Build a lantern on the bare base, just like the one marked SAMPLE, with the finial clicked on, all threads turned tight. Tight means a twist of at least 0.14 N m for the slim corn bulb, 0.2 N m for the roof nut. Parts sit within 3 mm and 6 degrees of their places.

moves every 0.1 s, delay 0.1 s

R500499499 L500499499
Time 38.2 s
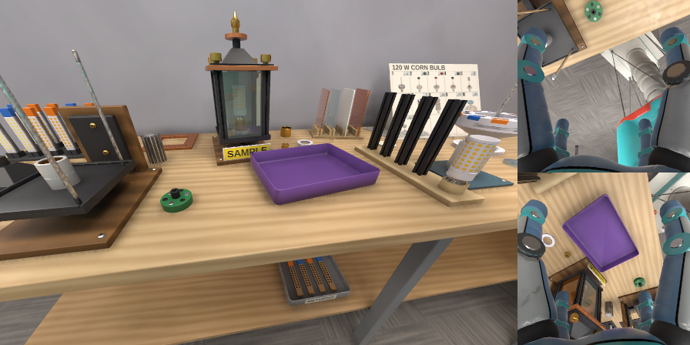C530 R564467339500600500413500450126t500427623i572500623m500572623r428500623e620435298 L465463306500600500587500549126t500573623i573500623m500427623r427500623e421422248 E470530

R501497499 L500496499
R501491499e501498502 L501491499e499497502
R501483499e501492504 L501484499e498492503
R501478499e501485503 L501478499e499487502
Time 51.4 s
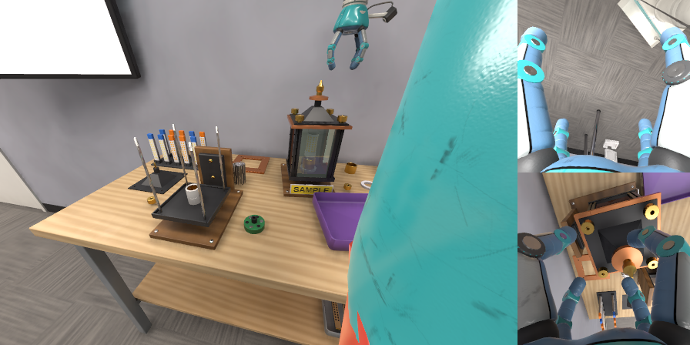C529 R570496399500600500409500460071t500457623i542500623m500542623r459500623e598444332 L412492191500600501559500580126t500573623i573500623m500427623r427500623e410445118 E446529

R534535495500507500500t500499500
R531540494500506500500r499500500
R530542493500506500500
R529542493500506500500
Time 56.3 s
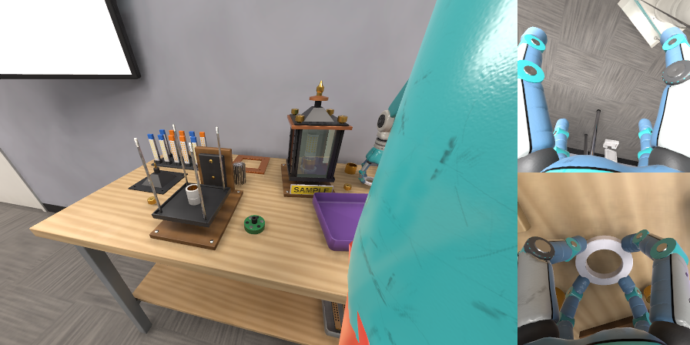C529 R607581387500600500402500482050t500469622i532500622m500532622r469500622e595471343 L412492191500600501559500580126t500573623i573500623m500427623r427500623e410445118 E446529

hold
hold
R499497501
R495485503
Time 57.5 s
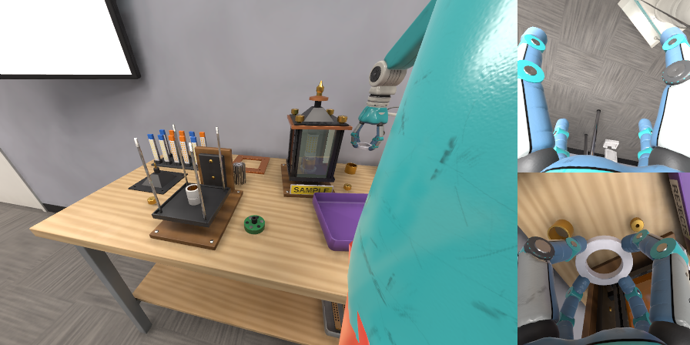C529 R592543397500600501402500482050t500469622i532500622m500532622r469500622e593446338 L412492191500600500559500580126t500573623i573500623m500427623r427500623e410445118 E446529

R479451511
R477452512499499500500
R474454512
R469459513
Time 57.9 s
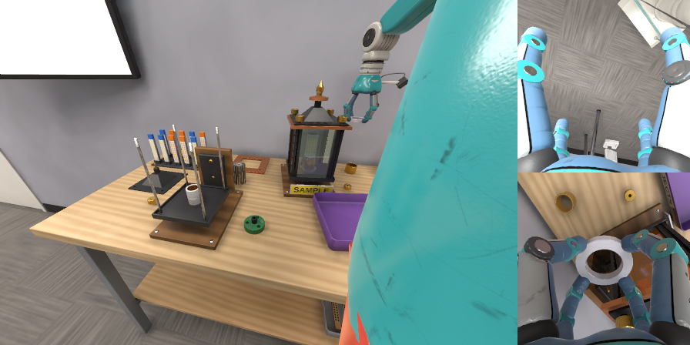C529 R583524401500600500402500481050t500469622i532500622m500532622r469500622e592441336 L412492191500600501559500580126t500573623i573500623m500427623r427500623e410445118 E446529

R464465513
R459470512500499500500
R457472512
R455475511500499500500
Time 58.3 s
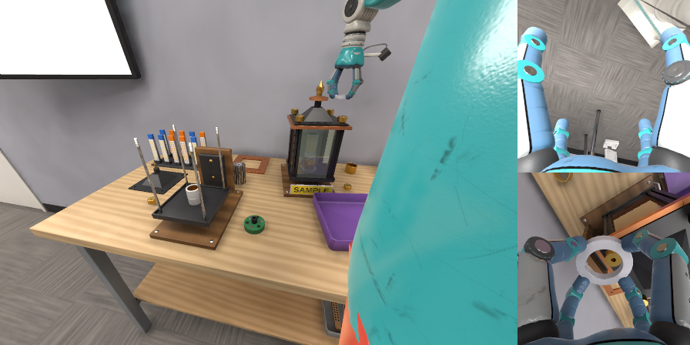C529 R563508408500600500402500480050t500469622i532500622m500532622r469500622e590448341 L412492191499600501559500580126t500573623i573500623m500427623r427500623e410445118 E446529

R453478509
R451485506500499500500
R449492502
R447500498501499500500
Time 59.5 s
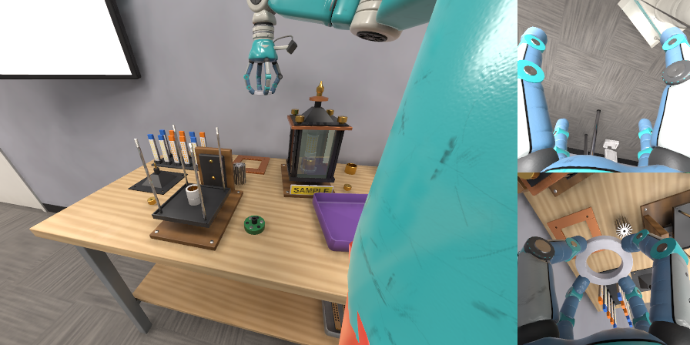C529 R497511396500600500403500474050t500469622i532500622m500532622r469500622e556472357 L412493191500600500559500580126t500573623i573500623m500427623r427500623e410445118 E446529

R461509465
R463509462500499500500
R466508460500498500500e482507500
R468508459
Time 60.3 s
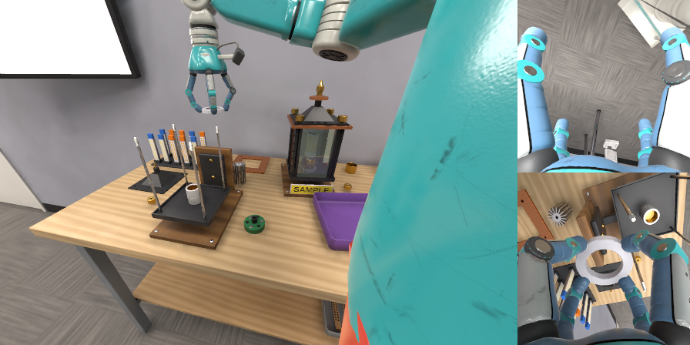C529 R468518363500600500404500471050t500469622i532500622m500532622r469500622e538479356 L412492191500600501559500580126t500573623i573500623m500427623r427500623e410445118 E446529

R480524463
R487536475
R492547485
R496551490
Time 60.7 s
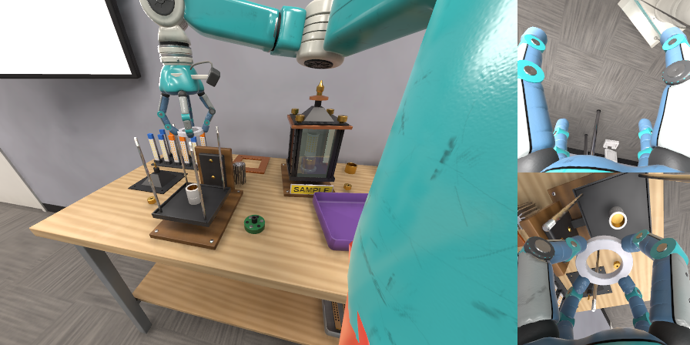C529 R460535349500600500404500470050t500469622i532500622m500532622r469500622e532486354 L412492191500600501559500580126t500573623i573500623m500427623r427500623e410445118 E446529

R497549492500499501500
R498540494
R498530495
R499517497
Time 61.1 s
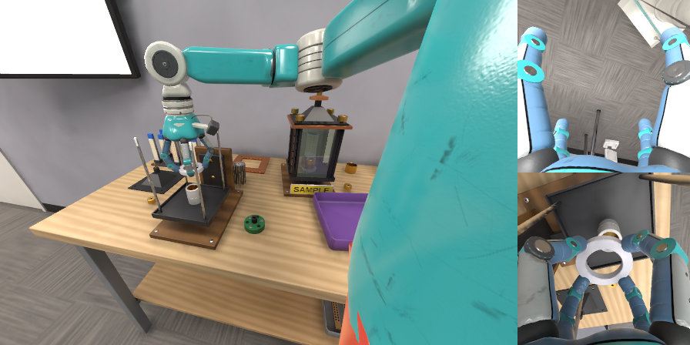C529 R458552346500600500405500470050t500469622i532500622m500532622r469500622e531496352 L412492191500600501559500580126t500573623i573500623m500427623r427500623e410445118 E446529

hold
hold
hold
R500506499
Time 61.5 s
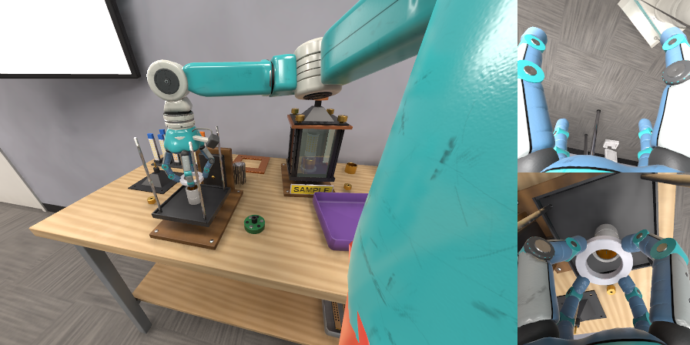C529 R458555346499600500405499470050t500469622i532500622m500532622r469500622e531496352 L412492191500600501559500580126t500573623i573500623m500427623r427500623e410445118 E446529

R499513497
R500512497
R500506499
R500505500
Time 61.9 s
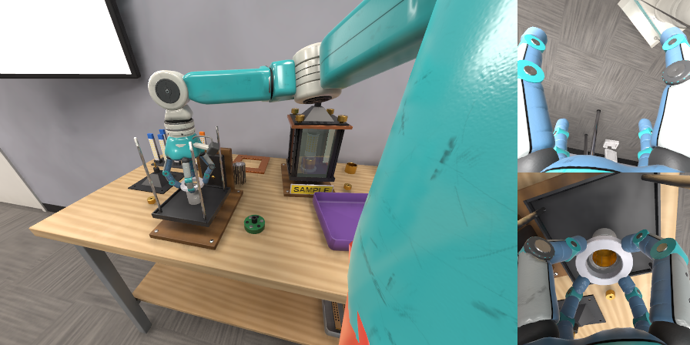C529 R458560345499600500405500470050t500469622i532500622m500532622r469500622e530499350 L412492191500600500559500580126t500573623i573500623m500427623r427500623e410445118 E446529

R500504500
R501502500
hold
hold
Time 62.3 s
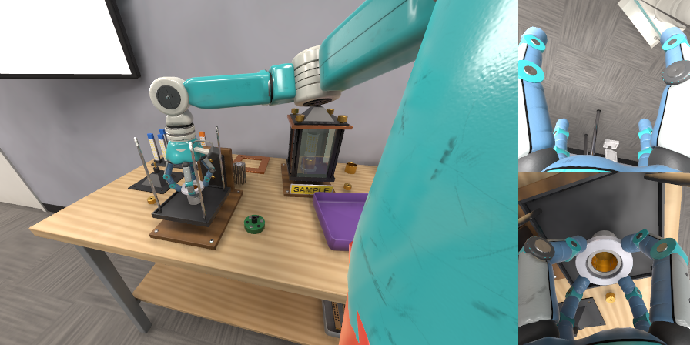C529 R458562345499600500405499470050t500469622i532500622m500532622r469500622e530500350 L412492191500600501559500580126t500573623i573500623m500427623r427500623e410445118 E446529

hold
R501508499
R501517499
R500518500
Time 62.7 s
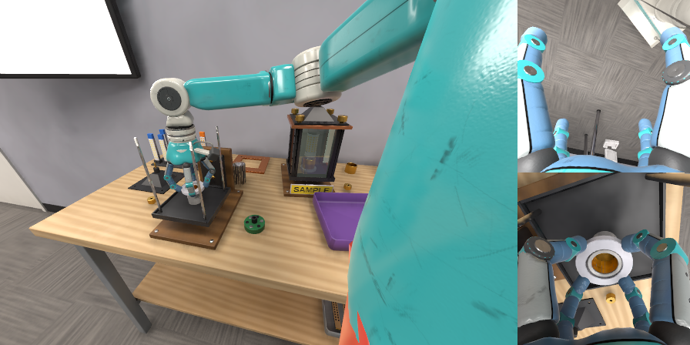C529 R458564345499600500405499470050t500469622i532500622m500532622r468500622e530502349 L412492191500600501559500580126t500573623i573500623m500427623r427500623e410445118 E446529

R501515500
R501511499500500500500
R501508500
R501504500
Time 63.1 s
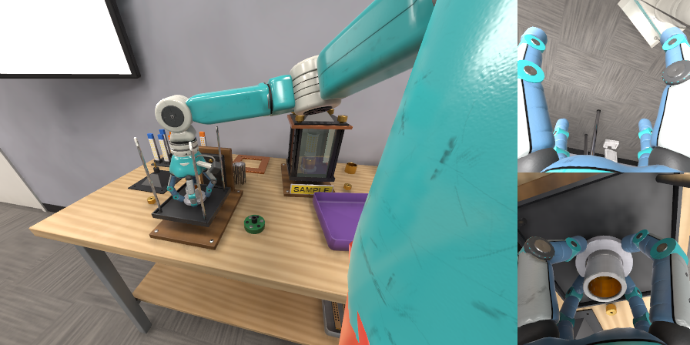C529 R458571345499600500405500470050t500469622i532500622m500532622r469500622e529504348 L412492191500600501559500580126t500573623i573500623m500427623r427500623e410445118 E446529

hold
hold
Rt500518493i474500489m500473489r526500489
Rt500501500i499500500m500499500r501500500
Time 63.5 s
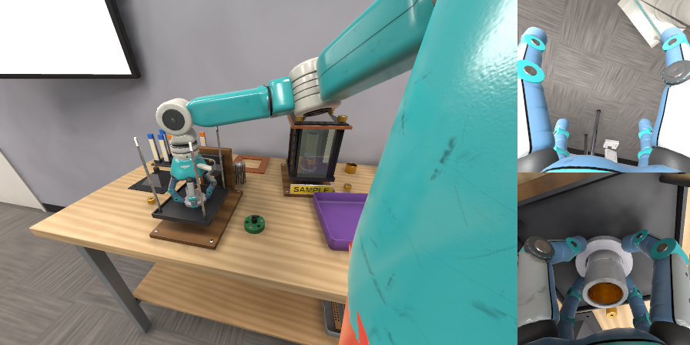C529 R458572345499600500405499470050t500469622i532500622m500532622r468500622e529504348 L412492191500600501559500580126t500573623i573500623m500427623r427500623e410445118 E446529

Rt500499500i501500500m500501500r499500500
Rt500498500i502500500m500502500r498500500
Rt500497500i503500500m500503500r498500500
Rr498500500
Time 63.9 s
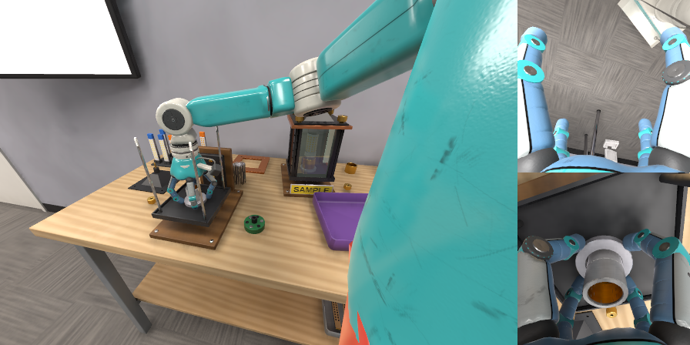C529 R458572345499600500405499470055t500466623i534500622m500535623r465500623e529504348 L412492191500600501559500580126t500573623i573500623m500427623r427500623e410445118 E446529

hold
hold
R500499499t500491500i510500501m500509500r491500500
R500496499t500489500i512500501m500511500r490500500
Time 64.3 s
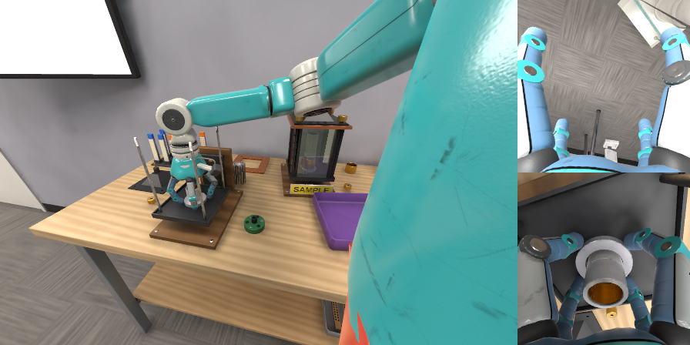C529 R458571345499600500405500470061t500463623i536500622m500537623r463500623e529504348 L412492191500600501559500580126t500573623i573500623m500427623r427500623e410445118 E446529

R500487499t500492500i512500501m500511500r492500500
R501473500t500498500i506500500m500503500r497500500
R502460500i499500500e502479509
R502450500
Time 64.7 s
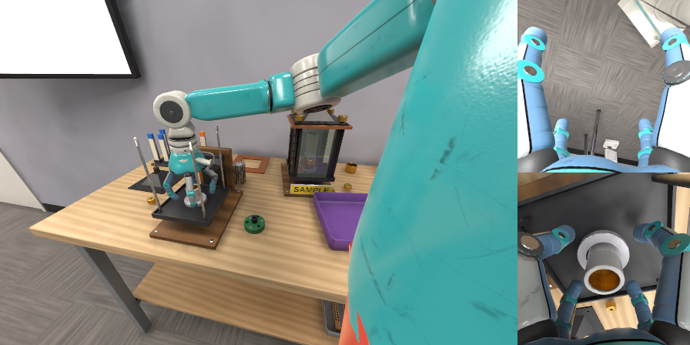C529 R458561345499600500405500470077t500456623i546500623m500545623r456500623e530499350 L412492191500600500559500580126t500573623i573500623m500427623r427500623e410445118 E446529

R504445501m500498500
R506445501
R508445501
R510445502
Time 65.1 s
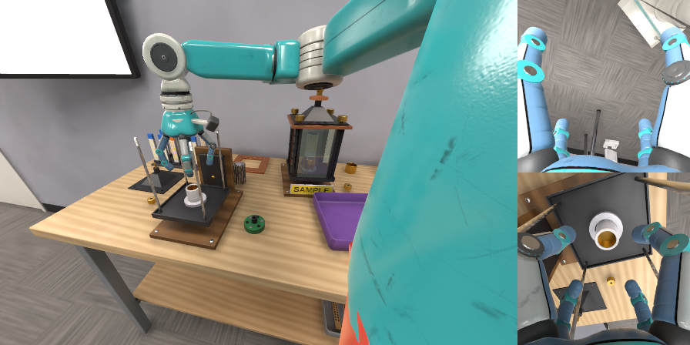C529 R460537346499600500405499470075t500456623i544500623m500544623r456500623e533488354 L412492191500600500559500580126t500573623i573500623m500427623r427500623e410445118 E446529

R518451505
R531462508
R542473512
R549484514
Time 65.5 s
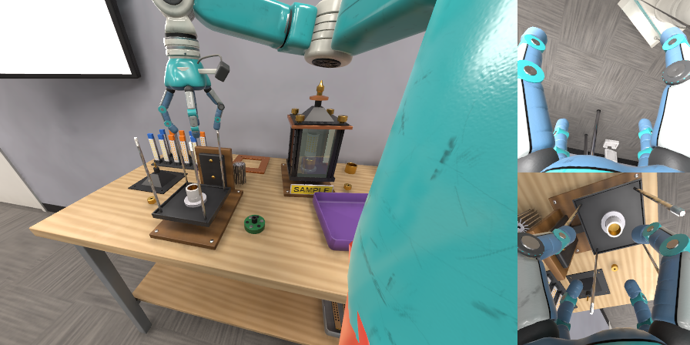C529 R470521348499600500405499470075t500456623i544500623m500544623r456500623e544478357 L412492191500600500559500580126t500573623i573500623m500427623r427500623e410445118 E446529

R551491515
R552494515
R552494515
R552494515
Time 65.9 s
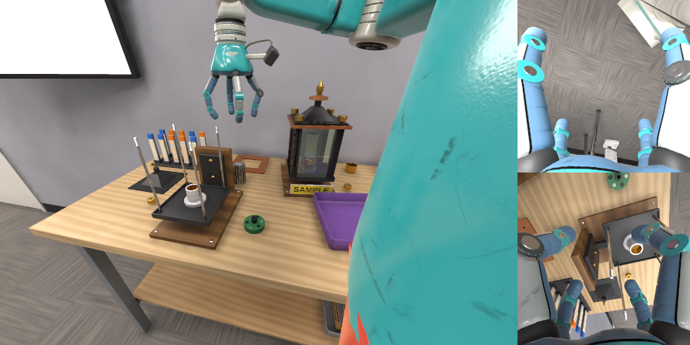C529 R493517355499600500405499470075t500456623i544500623m500544623r456500623e568470355 L412492191500600500559500580126t500573623i573500623m500427623r427500623e410445118 E446529

R552494516
R551494515
R546494513
R538495511500500499500
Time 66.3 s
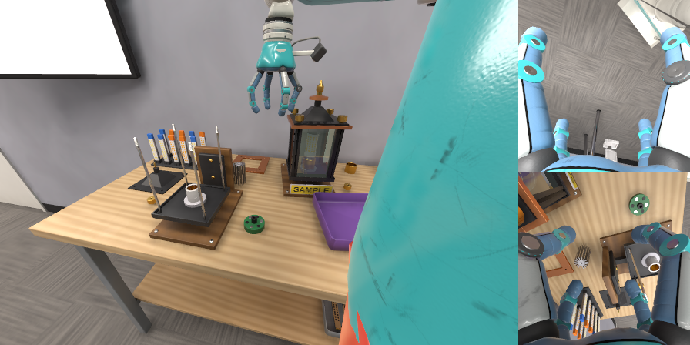C529 R518515363499600500405499470075t500456623i544500623m500544623r456500623e587451343 L412492191500600500559500580126t500573623i573500623m500427623r427500623e410445118 E446529

R524497508
R510498503
R503499501
hold
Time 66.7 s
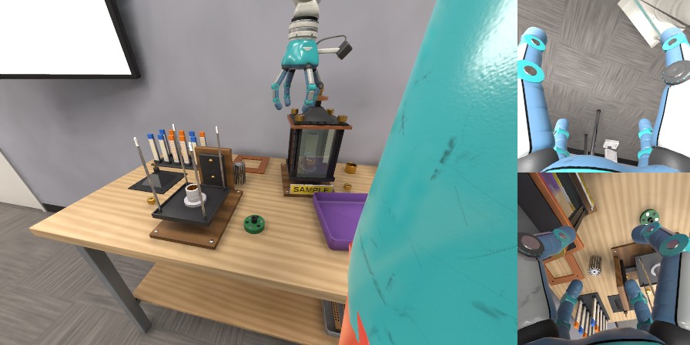C529 R524515365500600500405500470075t500456623i544500623m500544623r456500623e590444339 L412492191500600500559500580126t500573623i573500623m500427623r427500623e410445118 E446529

hold
B500500502
B502500509
B504500519
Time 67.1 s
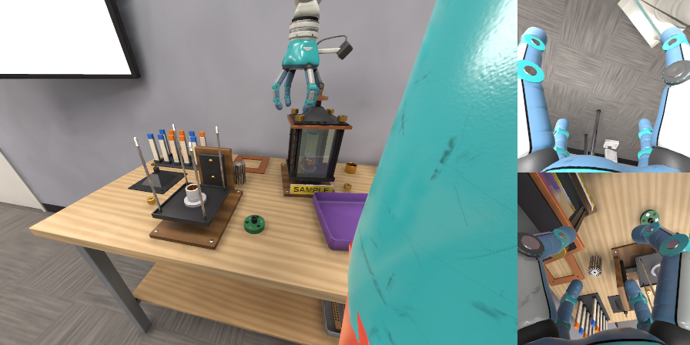C529 R524515365500600500405500470075t500456623i544500623m500544623r456500623e591444338 L412492191499600501559500580126t500573623i573500623m500427623r427500623e409445119 E446529

B505501529
R499499500 B506501538
R499499500 B508502546
R498499500500499500500 L500499499 B510503554
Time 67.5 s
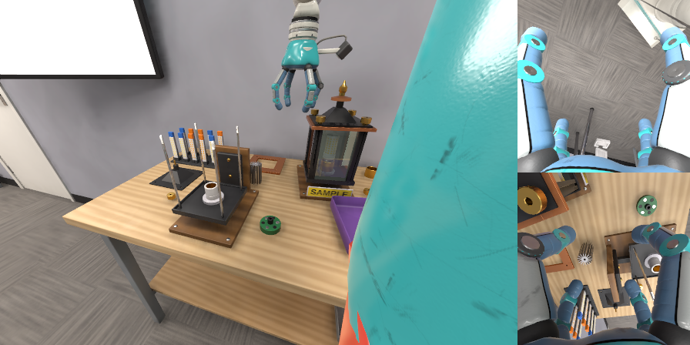C529 R524515365500600500405500470075t500456623i544500623m500544623r456500623e590445339 L412492191499600501559500580126t500573623i573500623m500427623r427500623e410445118 E446529

B511504559
B512505562
B514507564
B514509563
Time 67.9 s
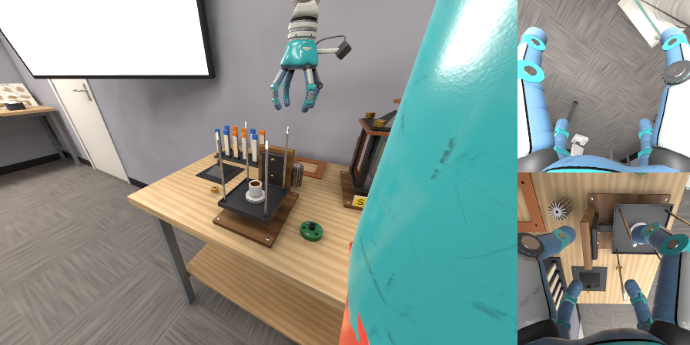C529 R524515365500600500405500469075t500456623i544500623m500544623r456500623e590445339 L412492191499600501559500580126t500573623i573500623m500427623r427500623e410445118 E446529

B514510565
B513512567
B513514562
R500499499 B513516559
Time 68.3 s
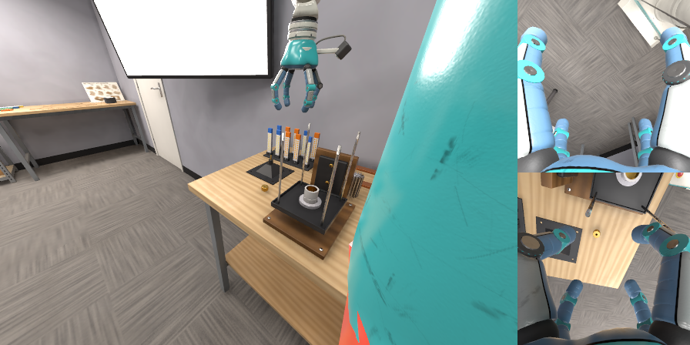C529 R524515365500600500405500469075t500456623i544500623m500544623r456500623e590445339 L412492191499600501559500580126t500573623i573500623m500427623r427500623e410445118 E446529

B513518556
B513519553
B513521548
B513523542
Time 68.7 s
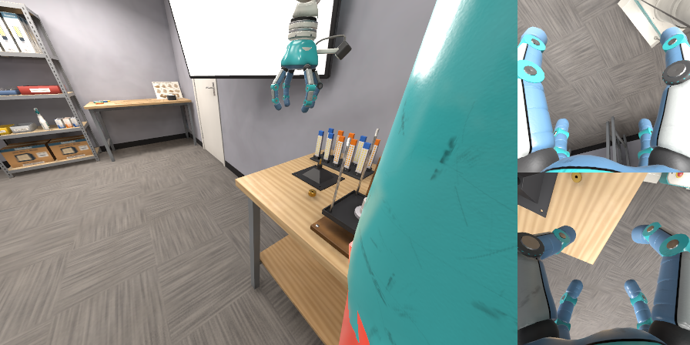C529 R524515365500600500405500469075t500456623i544500623m500544623r456500623e593445337 L412492191500600501559500580126t500573623i573500623m500427623r427500623e408445120 E446529

B513524535
R501499500 B513525527
L500499500 B512526519
B509527510
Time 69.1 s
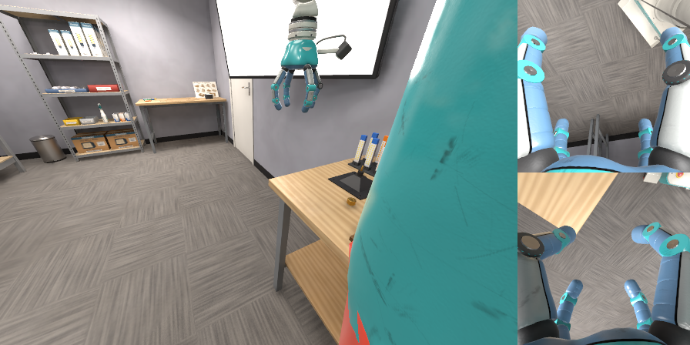C529 R524515365500600500405500469075t500456623i544500623m500544623r456500623e591445338 L412492191500600501559500580126t500573623i573500623m500427623r427500623e410445118 E446529

R501499499 B507528501
B505528500
hold
R502498499
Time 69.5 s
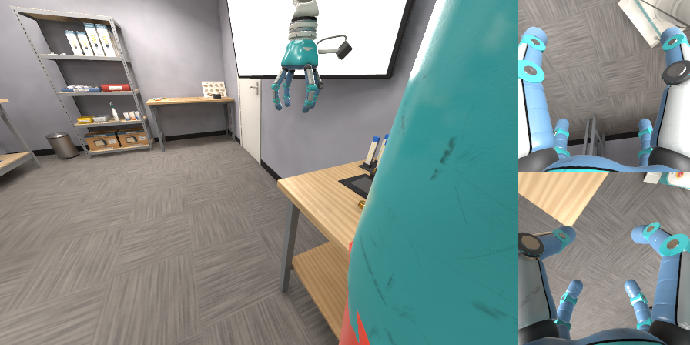C529 R524515365500600500405500469075t500456623i544500623m500544623r456500623e590445339 L412492191500600500559500580126t500573623i573500623m500427623r427500623e411445117 E446529

hold
hold
hold
B499500499
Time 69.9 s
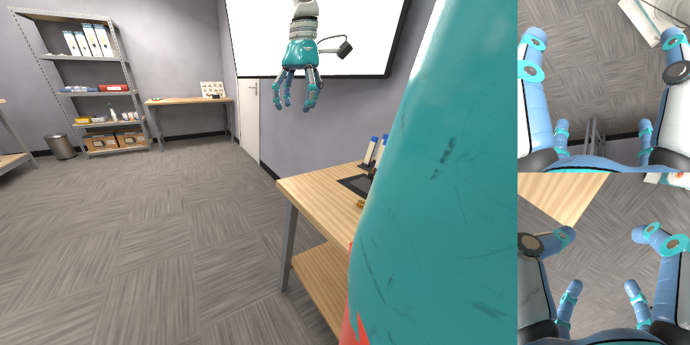C529 R524515365500600500405500469075t500456623i544500623m500544623r456500623e590444339 L412492191500600500560500580126t500573623i573500623m500427623r427500623e411445117 E446529

B495500493
B489500482
B481500474
R502499499 B473498470
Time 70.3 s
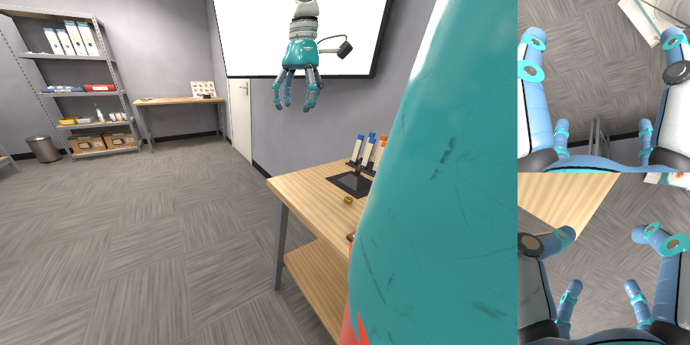C529 R524515365500600500405500469075t500456623i544500623m500544623r456500623e590444339 L412492191500600500560500580126t500573623i573500623m500427623r427500623e410445118 E446529

B465498458
L502498499 B459498443
R503498499 L502498500 B454497432
B450497421
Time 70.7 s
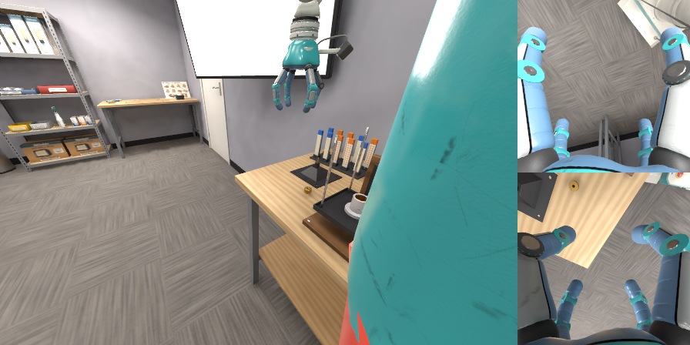C529 R525515365500600500405500469075t500456623i544500623m500544623r456500623e585444342 L412492191500600500560500580126t500573623i573500623m500427623r427500623e410445117 E446529

B448497411
R501498499 B447496406
B446497399
R502498499 L501499500 B448496399
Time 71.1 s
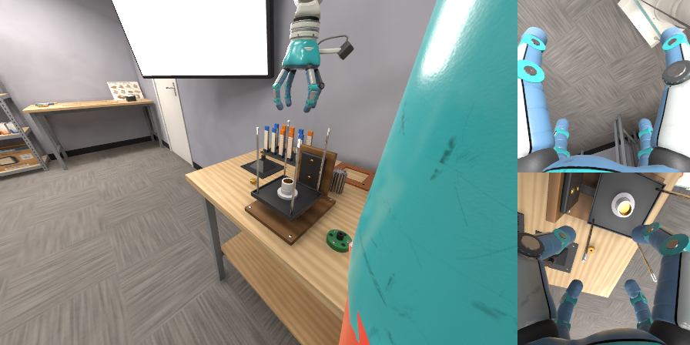C529 R525515365500600500405500469075t500456623i544500623m500544623r456500623e585444342 L412492191499600501559500580126t500573623i573500623m500427623r427500623e410445117 E446529

B452496402
R499499500 B457495407
B461496415
B467495424
